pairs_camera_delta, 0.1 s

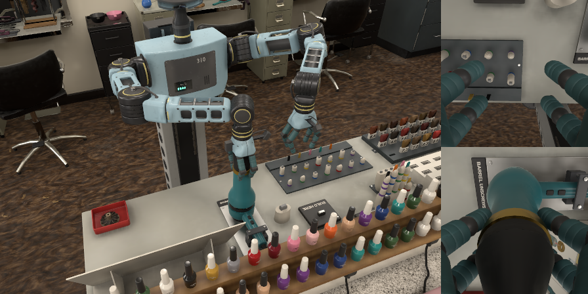R 66 72 1083, 3 79 61, 35 56 -75, 38, tips 19 -27 130, 19 27 131, -19 27 131, -19 -27 131. L 259 -9 1139, 4 79 61, -94 24 -25, 52, tips 19 34 131, 19 -34 131, -19 -34 131, -19 34 131. Base. Camera 929, -4 -79 -61

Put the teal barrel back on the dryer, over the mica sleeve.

R: position x=+0 y=+2 z=+1 grip=-15 thumb thumb_x=+0 thumb_y=+16 thumb_z=-4 index index_x=+1 index_y=-26 index_z=-9 middle middle_x=+1 middle_y=-26 middle_z=-9 ring ring_x=+1 ring_y=+25 ring_z=-9 | L: position x=+0 y=+0 z=+0 grip=+1 thumb thumb_x=+0 thumb_y=+0 thumb_z=+0 index index_x=+0 index_y=-1 index_z=+0 | base forward=+0 left=+0 turn_left=+0.0
